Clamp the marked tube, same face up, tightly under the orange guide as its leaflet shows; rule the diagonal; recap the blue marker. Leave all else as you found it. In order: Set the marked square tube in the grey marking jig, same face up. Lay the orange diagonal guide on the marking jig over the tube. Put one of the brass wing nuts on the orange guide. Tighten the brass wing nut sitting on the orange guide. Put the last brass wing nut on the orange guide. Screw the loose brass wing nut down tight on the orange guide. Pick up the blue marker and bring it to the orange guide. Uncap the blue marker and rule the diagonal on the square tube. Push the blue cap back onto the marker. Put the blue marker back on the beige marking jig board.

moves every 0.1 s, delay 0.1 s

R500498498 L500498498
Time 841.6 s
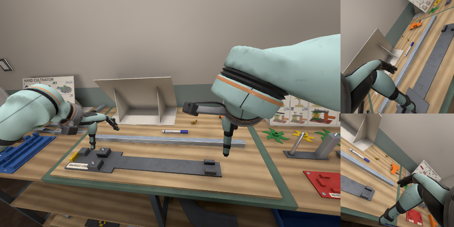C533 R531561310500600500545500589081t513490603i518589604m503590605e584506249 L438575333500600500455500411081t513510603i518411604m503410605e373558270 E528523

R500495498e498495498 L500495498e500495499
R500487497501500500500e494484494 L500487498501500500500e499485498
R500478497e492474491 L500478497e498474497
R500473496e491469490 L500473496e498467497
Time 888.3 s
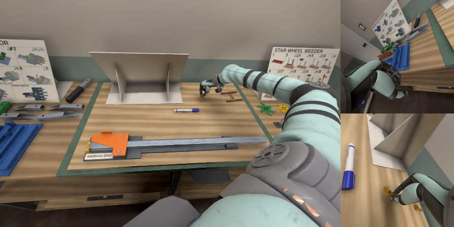C548 R551622395500600500428500569000t513536604i514547606m505537554e601557318 L381601260500600500570500428032t513483605i518439606m503438606e380564170 E467544

R450481467500478500500
R446484463500477501500
R446487461499477501500
R447490459499477500500
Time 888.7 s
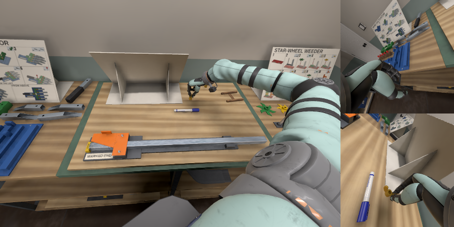C548 R531614381500600501410500544000t513536604i514547606m505538553e600555319 L381601260500600500570500428032t513483605i518439606m503438606e380564171 E467544

R447492458500476500500
R448495457500476501500
R449497456499476501500
R449498455499476500500
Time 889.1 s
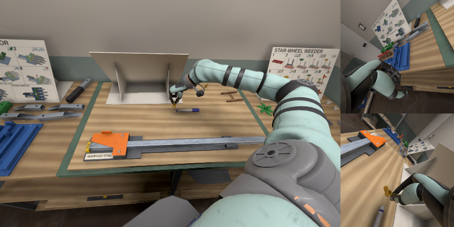C548 R508611363500600501401500511000t513536604i514547606m505538553e593560324 L381601260500600500570500428032t513483605i518439606m503438606e380564171 E467544

R450499455500477500500
R451501454500478501500
R452502453499479501500t503512496
R454503453499479500500
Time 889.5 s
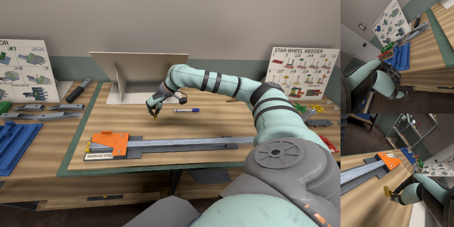C548 R487612343500600501403500476000t513536604i514547606m505538553e578568331 L381601260500600500570500428032t513483605i518439606m503438606e381564171 E467544

R455504452500480500500
R456505452500481501500
R459506454500482501500
R467505462500484501500
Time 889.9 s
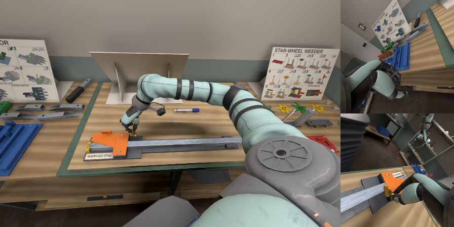C548 R467614322501600500415501448000t513535605i514547606m505538553e558575335 L381601260500600500570500428032t513483605i518439606m503438606e381564171 E467544

R476503472500488501500
R488500485
hold
hold
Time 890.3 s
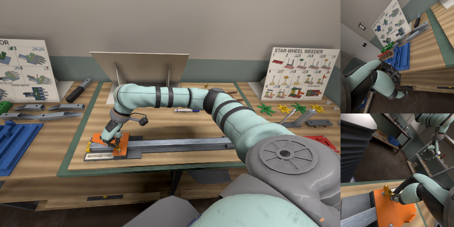C548 R456616310500600501425501434000t513535605i514547606m505538553e544578334 L382601260500600500570500428032t513483605i518439606m503438606e381564171 E467544

R502499500
hold
R501502500498500502500
R502504501497501504500
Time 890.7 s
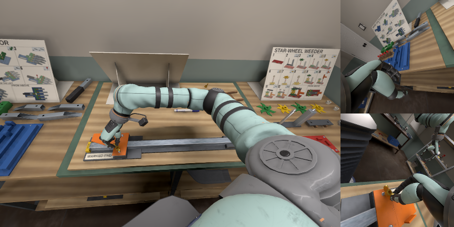C548 R456616310500600501425500434000t513535605i514547606m505538553e543578334 L381601260500600500570500428032t513483605i518439606m503438606e381564171 E467544

R504505500496501505500
R504504500497501504500
R502503500498501502500
R501502499499500501500
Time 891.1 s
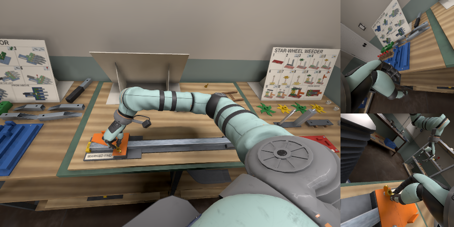C548 R456619310494600496425492435000t513535605i514547606m505538553e547583332 L381601260500600500570500428032t513483605i518439606m503438606e381564171 E467544

hold
R502499498
R503499498
R503499498
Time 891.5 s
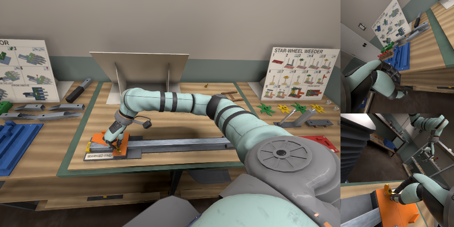C548 R456620310493600495425491435000t514536605i514546606m505538553e547583332 L381601260500600500570500428032t513483605i518439606m503438606e381564171 E467544

hold
R502500498
R502500498
hold
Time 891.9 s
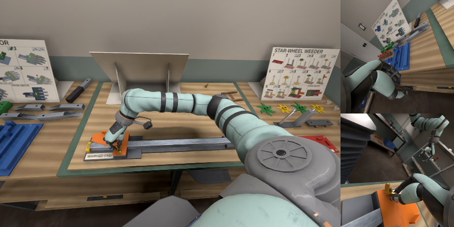C548 R457620309493600495425491435000t514536605i514547606m505538553e548583332 L381601260500600500570500428032t513483605i518439606m503438606e381564171 E467544

R501500500
R500500501500501500500
R501500501500508500500
R503500501500515500500
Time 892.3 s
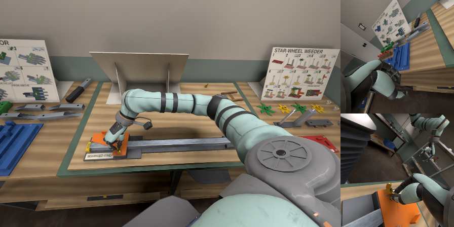C548 R457620309493600494424491435000t514535605i514547606m505538553e548584332 L381601260500600500570500428032t513483605i518439606m503438606e381564171 E467544

R504499501500518501500
R503499501500517501500
R502496500501511500500
R502494500501506500500
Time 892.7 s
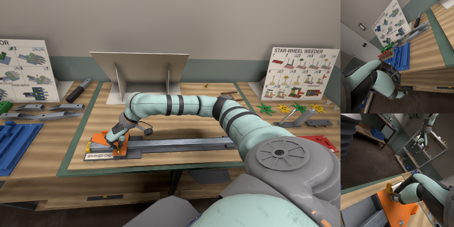C548 R457620310492600496411491455000t514535605i514547606m505538553e553584332 L381601260500600500570500428032t513483605i518439606m503438606e381564171 E467544

R501495500500502500500
hold
hold
hold
